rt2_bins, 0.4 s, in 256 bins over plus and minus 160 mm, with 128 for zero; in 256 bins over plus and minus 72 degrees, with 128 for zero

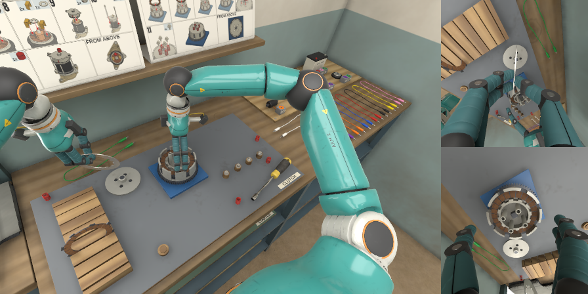R 577 -103 143, 3 5 -100, -93 37 -1, 126, tips 0 -75 145, 12 74 147, -12 74 147. L 615 127 223, 15 -26 -95, 84 -48 26, 0, tips 0 7 145, 12 -7 147, -12 -8 146. Base. Camera 130 133 692, 50 -47 -73, -60 -79 9

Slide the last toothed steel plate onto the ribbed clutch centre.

0 124 146 150 151 124 139 0 128 128 128 128 128 128 128 128 128 112 103 131 116 112 95 255 128 128 128 128 128 128 128 128 128 128 128 128
